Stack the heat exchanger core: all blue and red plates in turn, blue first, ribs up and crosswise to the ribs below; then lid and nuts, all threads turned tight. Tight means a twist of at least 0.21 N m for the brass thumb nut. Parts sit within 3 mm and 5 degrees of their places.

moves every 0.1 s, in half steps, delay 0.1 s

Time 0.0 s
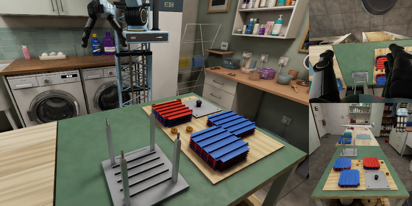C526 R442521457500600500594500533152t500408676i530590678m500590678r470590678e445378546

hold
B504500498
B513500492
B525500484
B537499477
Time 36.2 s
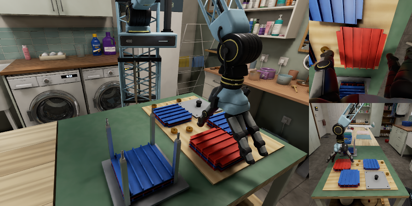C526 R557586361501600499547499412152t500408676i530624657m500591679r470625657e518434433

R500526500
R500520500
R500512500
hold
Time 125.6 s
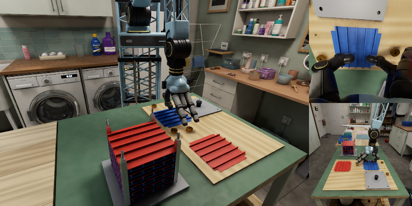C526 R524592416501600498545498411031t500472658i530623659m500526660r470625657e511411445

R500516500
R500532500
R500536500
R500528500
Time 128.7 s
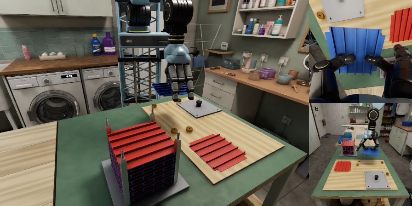C526 R521558408501600498517498402024t500474658i530600674m500521660r470598675e503389465

R448452386502584501500t500506497i500496502
R443474379503584500500
R443486377500584500500
R443496377499582502500
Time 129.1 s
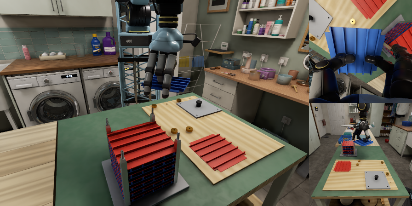C526 R510547385500600500455500411024t500474658i530596676m500522660r470595676e504392462

R444498378500576500500
R440502377498558499500
R439504379497538500500
R446512392497518500500
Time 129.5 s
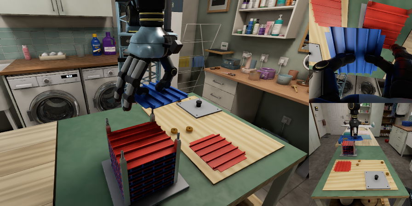C526 R497546358500600501415501448024t500474658i530595676m500522660r470595676e505406448

R459518412
R473526442
R484526471
R496518492
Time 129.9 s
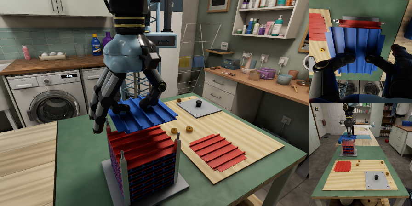C526 R488550339500600501411501455024t500474658i530595676m500522660r470595676e500420436

R500506500
R499502502
hold
hold
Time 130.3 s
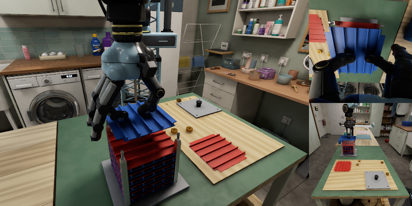C526 R487552337500600500411500455024t500474658i530595676m500522660r470595676e500421434

hold
R503506492
R506514485
R508522483500502500500
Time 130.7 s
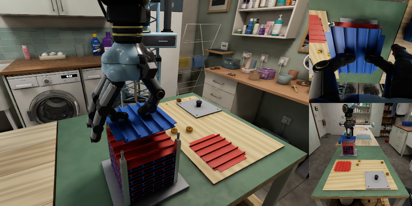C526 R488553336500600500411500454024t500474658i530595676m500522660r470595676e500422434

R504522488
R501526496
R501528498
R501528498
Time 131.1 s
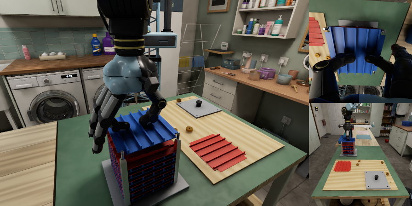C526 R488558334500600500411500455024t500474658i530595676m500522660r470595676e500427431

R500528500
R499526502
R500522500
R500514500
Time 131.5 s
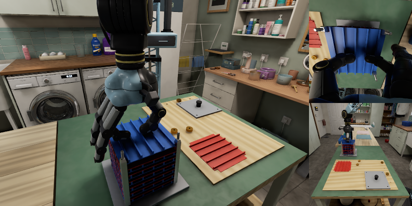C526 R488565334500600500411500455024t500474658i530595676m500522660r470595676e500430429

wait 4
Rt500503499m500496499
Rt500500499m500499500
R500498500t500499500m500501500
R500492500
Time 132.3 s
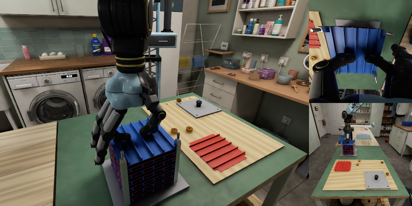C526 R488566334500600500411500455024t500474658i530595676m500522660r470595676e500431429

R500476500t500498500m500502500
R503456502500498500500i500514492m500504500r500514492
R520432507500490500500i500520488m500503500r500519489
R544418515500480500500i500520487r500520488
